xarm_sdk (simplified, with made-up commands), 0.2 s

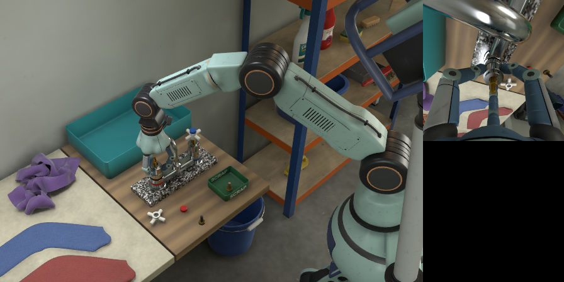R 595 -57 100, 0 0 -100, -74 68 0, 29, tips 0 -24 145, 19 11 146, -19 11 146. Base. Camera 181 983 1226, 17 -72 -68, -97 -23 0
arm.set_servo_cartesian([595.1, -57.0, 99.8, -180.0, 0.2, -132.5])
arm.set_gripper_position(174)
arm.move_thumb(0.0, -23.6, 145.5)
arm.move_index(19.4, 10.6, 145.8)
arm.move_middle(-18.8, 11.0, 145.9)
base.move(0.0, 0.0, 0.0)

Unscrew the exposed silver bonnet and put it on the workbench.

arm.set_servo_cartesian([594.2, -57.3, 104.6, -180.0, 0.1, -132.4])
arm.set_gripper_position(85)
arm.move_thumb(0.0, -4.1, 136.0)
arm.move_index(-5.6, -3.9, 130.0)
arm.move_middle(6.8, -3.3, 130.1)
base.move(-0.2, 0.0, 0.0)
